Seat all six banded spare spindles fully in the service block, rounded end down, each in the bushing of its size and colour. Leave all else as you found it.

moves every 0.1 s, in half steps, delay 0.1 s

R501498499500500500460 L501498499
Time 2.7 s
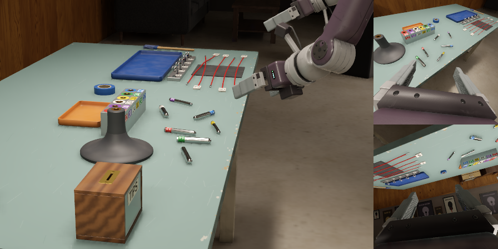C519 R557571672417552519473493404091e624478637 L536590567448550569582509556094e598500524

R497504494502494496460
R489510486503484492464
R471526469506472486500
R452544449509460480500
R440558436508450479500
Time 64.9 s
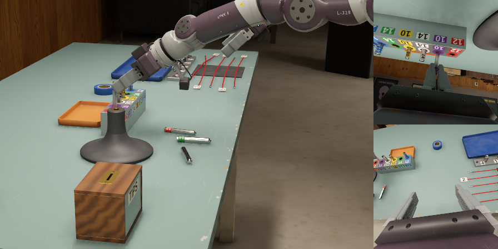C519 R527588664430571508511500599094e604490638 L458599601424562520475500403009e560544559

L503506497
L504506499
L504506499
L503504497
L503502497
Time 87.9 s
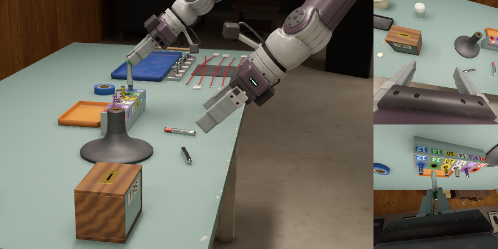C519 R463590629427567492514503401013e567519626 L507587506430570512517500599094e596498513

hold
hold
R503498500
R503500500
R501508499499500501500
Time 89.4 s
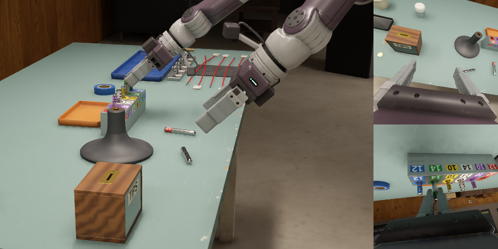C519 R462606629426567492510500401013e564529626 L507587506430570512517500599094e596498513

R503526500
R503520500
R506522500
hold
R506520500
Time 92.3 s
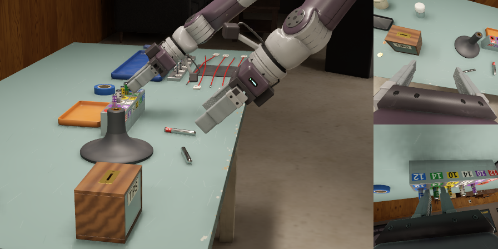C519 R465605629425566493511502401025e567526626 L506587506430570512517500599094e596498513

R549468479552462500500
R546480470559456499515
R543492464562454496500
R541498464562452496500
R539502463562450496500
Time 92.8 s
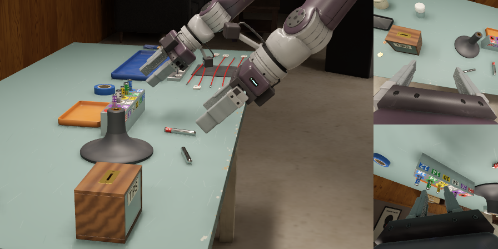C519 R476599622428569499545546424040e575517619 L507587506430570512517500599094e596498513

R538504461564450495500
R537506460562450493500
R534508460561452492500
R534512460558452492500
R534512460557450490500
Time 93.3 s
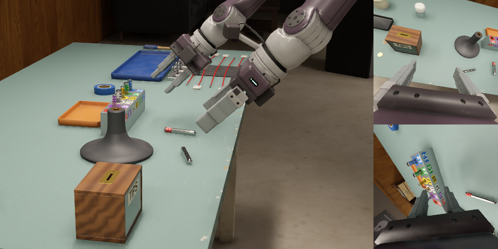C519 R486601611431572507572569493040e576511611 L507587506430570512517500599094e596498513

R532514461558450489500
R532518461557450487500
R529520461554450487500
R528520463554450487500
R528524465554450485500
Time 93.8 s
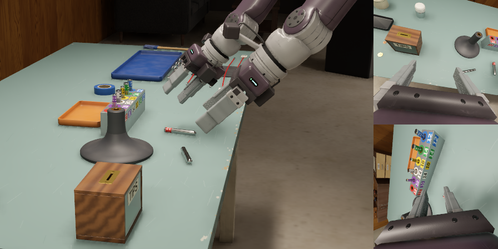C519 R493606600435575514567548558040e575509602 L507587506430570512517500599094e596498513

R528528465554450485500
R525532468551450484500
R521534472546454484500
R515534483537464487500
R509528492524474491500
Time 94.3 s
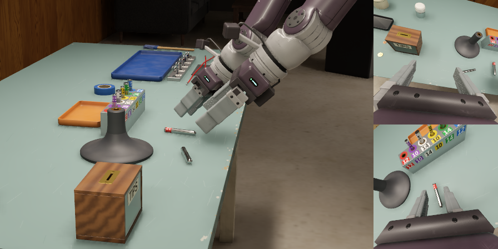C519 R499614593439576520538506592040e573514594 L507587506430570512517500599094e596498513

R504516496513486496500
hold
hold
hold
hold
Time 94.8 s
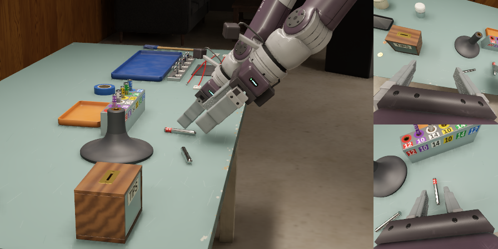C519 R499617592439576521533500595040e573516593 L507587506430570512517500599094e596498513

hold
R500498503
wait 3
R503500503500500500487
R503506503
R504510502
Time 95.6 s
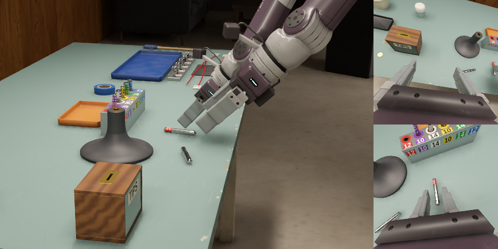C519 R499618592439576521533500594027e573516593 L507587506430570512517500599094e596498513

R503510500
R503508500
R501510501
R501510501
R500510503
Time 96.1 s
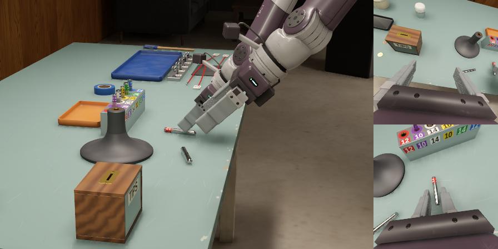C519 R499620592439576521533500594027e572519593 L507587506430570512517500599094e596498513

R499508501
R499506501
R500504500
R501506501
R500506503
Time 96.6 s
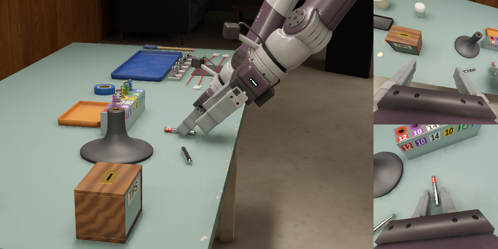C519 R498623592439576521533500595027e571521593 L507587506430570512517500599094e596498513

R501498501
hold
hold
hold
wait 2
R503498503500500500473
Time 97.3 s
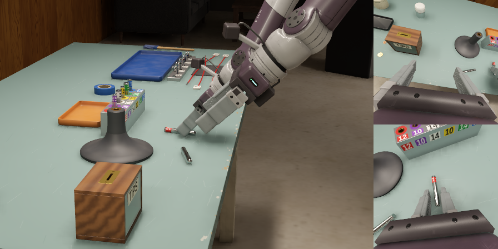C519 R498623592439576521533500594027e571521593 L507587506430570512517500599094e596498513

hold
hold
hold
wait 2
R503482500500496497500
R504466502500488494500
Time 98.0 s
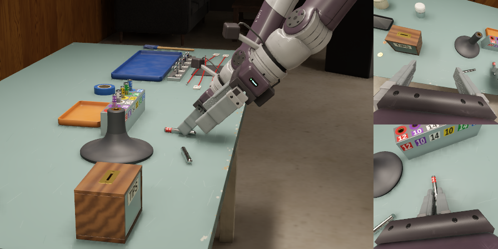C519 R498620592440577520530499595011e571520593 L506587506430570512517500599094e596498513

R510462505502470487500
R515470508503452480500
R517478509502452482500
R514488509500462489500
R513494507500470492500
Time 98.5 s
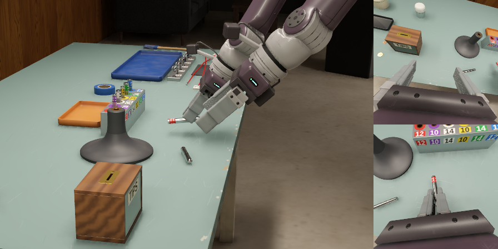C519 R501615594446584501495496600011e573510601 L507587506430570512517500599094e596498513

R513494507500470492500
R513494507500470492500
R517494509500462492500
R521496511499452490500
R524498513497442491500
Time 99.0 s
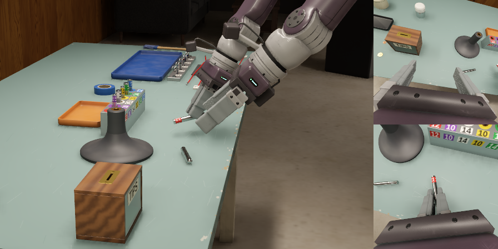C519 R505614595456588483460498592011e573508608 L507587506430570512517500599094e596498513

R526498513495432494500
R529500516490424498500
R533504518486420502500
R533508518483420505500
R529514516481426509500
